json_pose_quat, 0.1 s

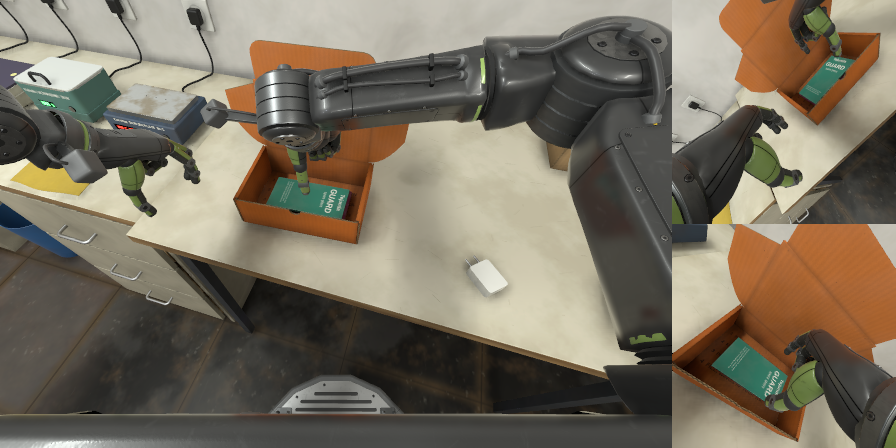R 489 50 122, -1 -3 -100, 99 -14 0, 50, tips 15 3 124, 15 91 125, 6 44 74, -10 40 66, -21 39 59. L 420 275 138, 0 0 -100, -86 51 0, 70, tips 15 -4 124, 24 -89 125, 6 -89 125, -10 -40 66, -21 -39 59. Base. Head 0 55. Camera 94 4 514, 57 0 -82, 0 -100 0
{"right": {"position": [0.489, 0.050, 0.122], "rotation": [0.011, 0.756, 0.655, -0.013], "gripper": 0.050, "thumb": [0.015, 0.003, 0.124], "index": [0.015, 0.091, 0.125], "middle": [0.006, 0.044, 0.074], "ring": [-0.010, 0.040, 0.066], "little": [-0.021, 0.039, 0.059]}, "left": {"position": [0.420, 0.275, 0.138], "rotation": [0.003, 0.497, -0.868, 0.001], "gripper": 0.070, "thumb": [0.015, -0.004, 0.124], "index": [0.024, -0.089, 0.125], "middle": [0.006, -0.089, 0.125], "ring": [-0.010, -0.040, 0.066], "little": [-0.021, -0.039, 0.059]}, "base": [0.000, 0.000, 0.000], "head": [0.001, 0.960]}

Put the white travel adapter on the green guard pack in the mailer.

{"right": {"position": [0.478, 0.025, 0.124], "rotation": [0.012, 0.699, 0.715, -0.013], "gripper": 0.044, "thumb": [0.015, 0.007, 0.119], "index": [0.015, 0.086, 0.119]}, "left": {"position": [0.421, 0.274, 0.138], "rotation": [0.003, 0.497, -0.868, 0.000], "gripper": 0.069}, "head": [-0.001, 0.958]}
